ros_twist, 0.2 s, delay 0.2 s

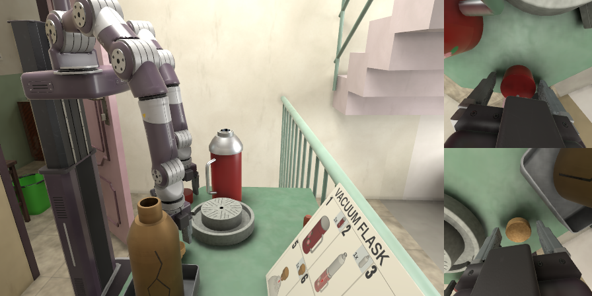R 355 -399 39, 0 0 -100, -59 -81 0, 76. L 327 -94 26, -1 0 -100, -74 -68 0, 90. Base. Camera 520 -1014 539, -5 94 -33, 100 4 -2

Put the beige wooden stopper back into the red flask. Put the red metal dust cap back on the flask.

right_twist: {linear: {x: -0.001, y: -0.002, z: 0.001}, angular: {x: -0.02, y: -0.02, z: 0.00}}
right_gripper: {position: 0.031}
left_twist: {linear: {x: 0.000, y: 0.000, z: 0.000}, angular: {x: 0.00, y: 0.00, z: 0.00}}
left_gripper: {position: 0.050}
cmd_vel: {linear: {x: 0.000, y: 0.000}, angular: {z: 0.00}}
